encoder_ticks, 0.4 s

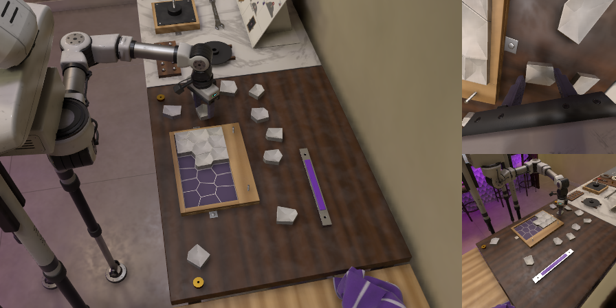R joints -100 92 94 110 90 86 132, 574 335 27, 0 0 -100, -61 79 0, 56. Torso joints 637. Base. Camera 574 -752 1154, 5 62 -78, 100 -8 0
912,3090,3113,3295,3070,3025,3553,56,637,0,0,2048

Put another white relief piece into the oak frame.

919,3115,3065,3319,3031,3061,3457,46,636,0,0,2048
